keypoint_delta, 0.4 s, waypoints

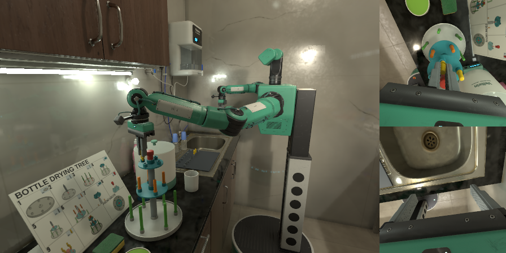R 292 320 1885, 0 100 0, 35 0 94, 110. L -186 275 736, 0 100 1, -71 0 70, 10. Base. Camera 609, 0 23 97, 100 2 0

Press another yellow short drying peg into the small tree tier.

R500500500500500500500500500 L501500502507501492492501507 B500500500
